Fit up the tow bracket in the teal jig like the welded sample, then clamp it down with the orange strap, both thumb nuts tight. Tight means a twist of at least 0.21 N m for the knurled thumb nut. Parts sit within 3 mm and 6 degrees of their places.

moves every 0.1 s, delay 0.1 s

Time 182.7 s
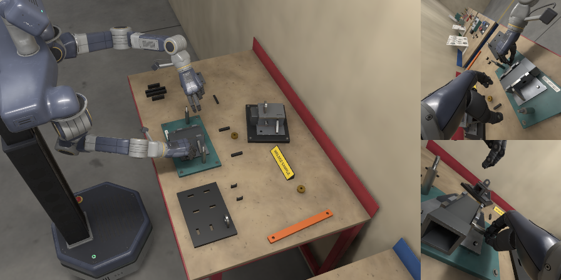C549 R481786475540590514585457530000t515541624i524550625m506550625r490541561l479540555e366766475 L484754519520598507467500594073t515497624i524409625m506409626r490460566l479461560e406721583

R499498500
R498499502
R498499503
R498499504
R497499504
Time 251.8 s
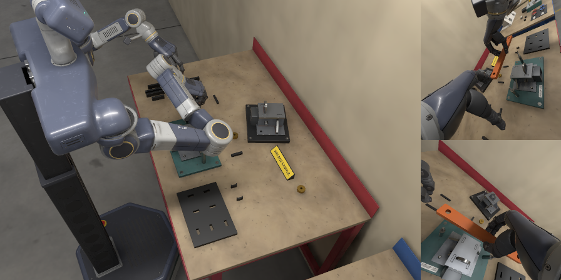C549 R486739502500600499595500532021t515528624i525563625m506564625r490543556l478542551e505712435 L459734545515598491415517551096t515512623i524395624m506394625r490460566l478461560e363724564

hold
hold
R499503498e502500496
R499511498e503500493
R499521498501499500500e504496490
R499530498e506493489 L499500499
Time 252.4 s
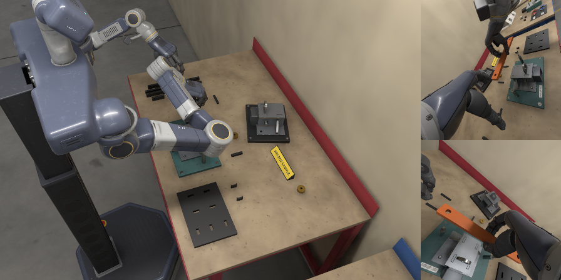C549 R486741502500600499595500532021t515528624i525563625m506564625r490543556l478542551e505712433 L459734545515598491415517551096t515512623i524395624m506394625r490460566l478461560e363724564

R500533497e503501490 L499507498
R500532497e498510492 L499515498
R499524497e497510493 L498526498
R498514498e498506497 L498534497
R499505498e500502498 L498529497
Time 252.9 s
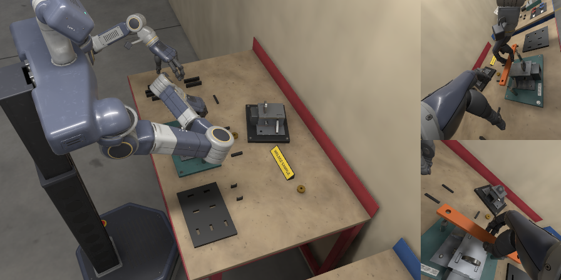C549 R486759501500600500594500533021t515528624i525563625m506564625r490543556l478542551e506714428 L459742545515598491415517551096t515512623i524395624m506394625r490460566l478461560e361728560

L498519498
L499509498
hold
L499499499
L499499499
hold
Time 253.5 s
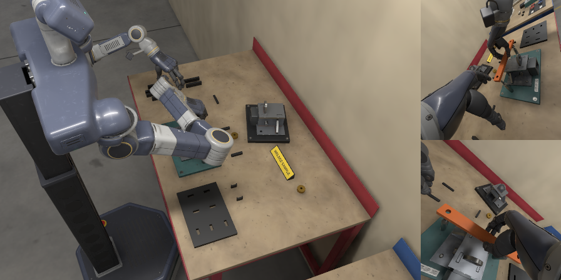C549 R486761501500600500594500533021t515528624i525563625m506564625r490543556l478542551e506715428 L458751544515598491415517551096t515512623i524395624m506394625r490460566l478461560e359734555

hold
hold
hold
hold
R500497498
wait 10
Rt501522493i498489497
hold
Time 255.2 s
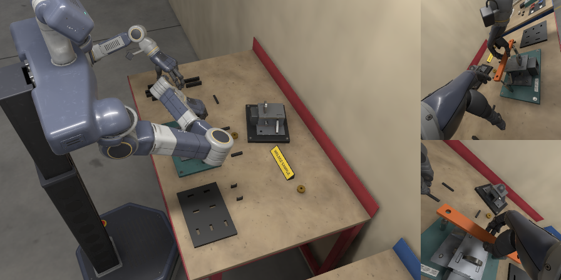C549 R486761501500600500594500533021t515528624i524563625m506564625r490543556l478542551e506715428 L458751544515598491415517551096t515512623i524395624m506394625r490460566l478461560e359734555

hold
hold
hold
hold
hold
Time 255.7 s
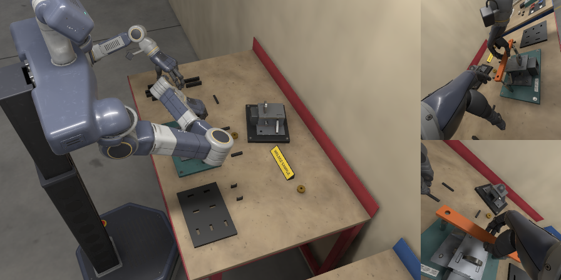C549 R486761501500600500594500533020t514528624i524563626m506564625r490543556l478542551e506715428 L458751544515598491415517551096t515512623i524395624m506394625r490460566l478461560e359734555

hold
hold
hold
hold
Rt503522493
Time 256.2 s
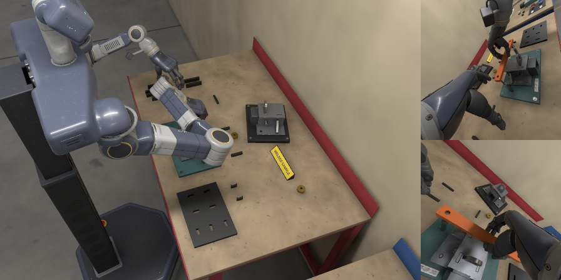C549 R486761501500600500594500533020t514528624i524563626m506564625r490543556l478542551e506715428 L458751544515598491415517551096t515512623i524395624m506394625r490460566l478461560e359734555

hold
hold
hold
R499498499499499499500
R499499500498498499500
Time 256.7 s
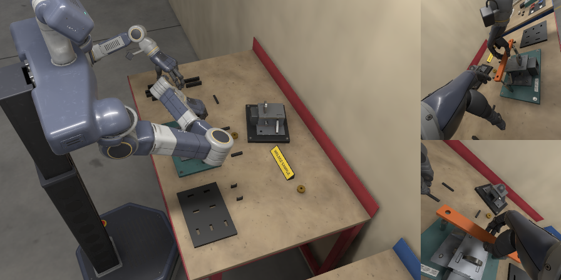C549 R486761501500600500594500533021t515528624i524563626m506564625r490543556l478542551e506715428 L458751544515598491415517551096t515512623i524395624m506394625r490460566l478461560e359734555

R499500500496497499500
R498501500495496499500
R498501501496496499500
R499500500497497499500
R499500499
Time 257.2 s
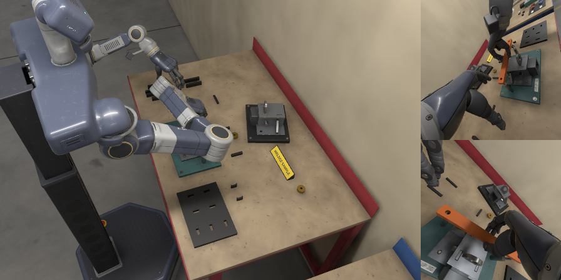C549 R485763501502600492592501539021t515528624i524563626m506564625r490543556l478542551e505714431 L458751544515598491415517551096t515512623i524395624m506394625r490460566l478461560e359734555

R499501499
R500500499500504500500
R500499498500508500500
R499498499500509500500
R499498499500509499500
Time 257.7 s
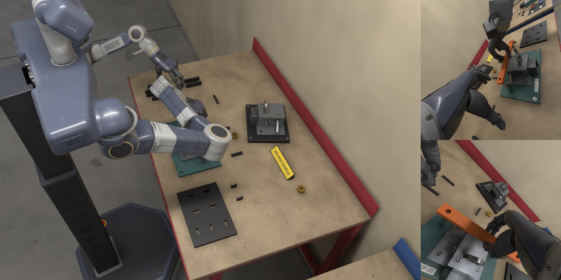C549 R486764501502600491595501533021t515528624i524563626m506564626r490543556l478542551e504715432 L458751544515598491415517551096t515512623i524395624m506394625r490460566l478461560e359734555

R500499498500509499500
R500499498501506500500e499499504
R501498499501497500500
R502499499502488500500
R501500499503490501500
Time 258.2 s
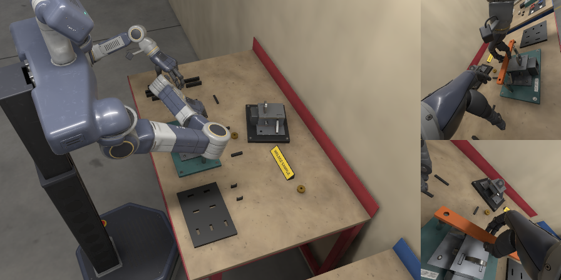C549 R486764502502600493595500531020t515528624i524563626m506564626r490543556l478542551e504715432 L458751545515598491415517551096t515512623i524395624m506394625r490460566l478461560e359734555

R500500498503496501500
R498500498502500501500
R496499498502502501500
R496499497501503500500
R497499497500503500500
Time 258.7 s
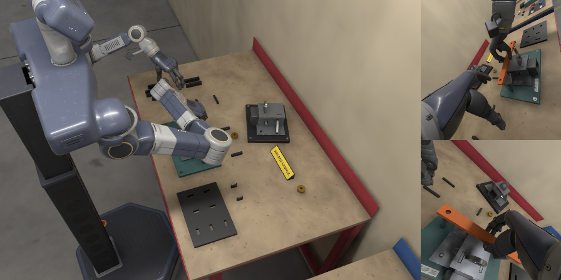C549 R485765501501600497595500532020t515528624i524563626m506564626r490543556l478542551e504717430 L458751544515598491415517551096t515512623i524395624m506394625r490460566l478461560e359734555

R499501498500500500500
R502502499500498500500
R501500499500498500500
R500498499
hold
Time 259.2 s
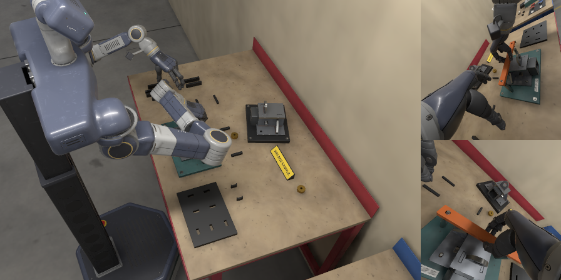C549 R486767501501600496594501533020t515528624i524563626m506564625r490543556l478542551e504717429 L458751544515598491415517551096t515512623i524395624m506394625r490460566l478461560e359734555

hold
hold
hold
hold
hold
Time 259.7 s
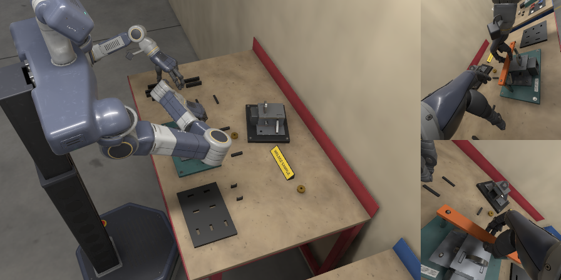C549 R486767501501600496594501533020t515528624i524563626m506564625r490543556l478542551e504717429 L458751544515598491415517551096t515512623i524395624m506394625r490460566l478461560e359734555

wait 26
R499501499501500500500
R499505499
R500509498501500500500
R500510498502500500500e499503496
R499507498e500501498
